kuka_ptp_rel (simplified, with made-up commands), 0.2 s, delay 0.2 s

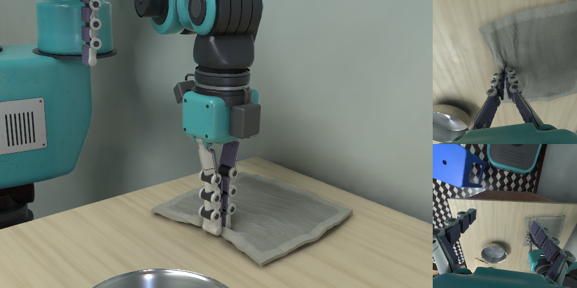R joints -22 17 126 0 90 22, 468 -4 194, 0 0 -100, 0 100 0, 116. L joints -1 51 139 0 90 17, 622 164 21, 0 0 -100, -28 96 0, 4. Torso joints 109. Camera 1135 -162 322, -80 50 -32, 52 85 3

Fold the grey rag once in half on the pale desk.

R: PTP_REL {A1 -0.01, A2 -0.10, A3 -0.01, A4 -0.01, A5 -0.03, A6 0.02}
L: PTP_REL {A1 0.70, A2 -2.69, A3 -1.72, A4 0.00, A5 -0.03, A6 -0.71}
L: GRIP(0.0)
